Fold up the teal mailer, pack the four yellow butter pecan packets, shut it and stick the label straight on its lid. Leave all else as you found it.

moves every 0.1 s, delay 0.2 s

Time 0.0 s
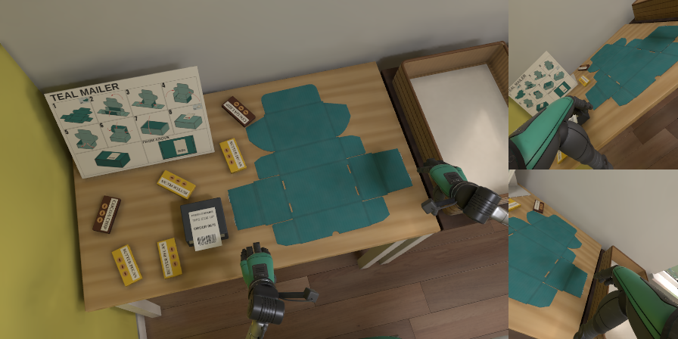C568 R616776349499600500486499599096t515488623i521606624m504606625r487607622l472604602e692765296 L509790297500600500514500401096t515512623i521394624m504394625r487393622l472396602e492800215

hold
B502500499
B508502497
B516503495
B525505493
B532505491
B536507488
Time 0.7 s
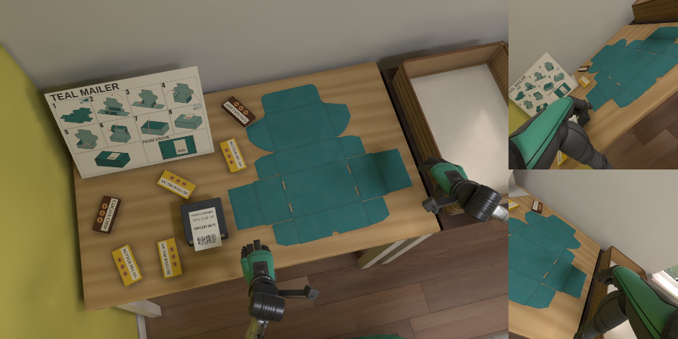C568 R616775352499600501487499599096t515488623i521606624m504606625r487607622l472604602e691765300 L509790301500600500513500401096t515512623i521394624m504394625r487393622l472396602e491800222

L500500501 B538507487
B538507487
B537506489
B533506490
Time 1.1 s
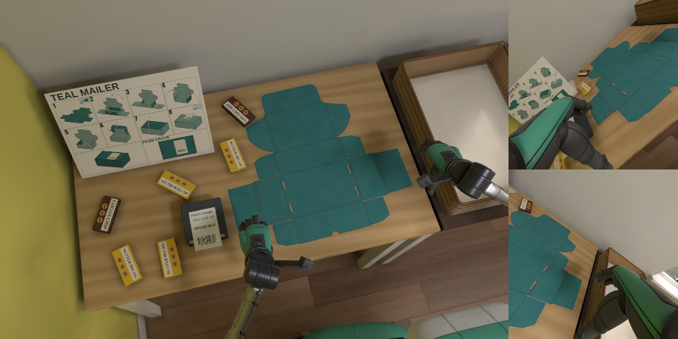C568 R616776366499600500491499600096t515488623i521606624m504606625r487607622l472604602e690765312 L507790319500600500510500400096t515512623i521394624m504394625r487393622l472396602e486800240

B527505492
B520504493
B512502496
hold
